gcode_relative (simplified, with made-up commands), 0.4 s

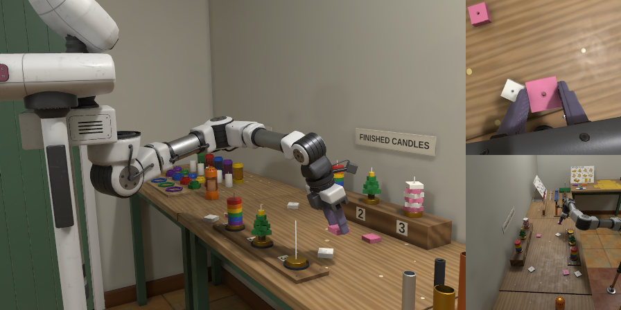R 762 -204 110, 38 0 -93, 1 -100 0, 39. Base. Camera 161 -1128 483, 32 93 -17, 94 -33 -3

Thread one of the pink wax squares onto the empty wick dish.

G91 G1 X-60.1 Y18.1 Z46.0 A0.1 B0.4 C6.1 S33.5
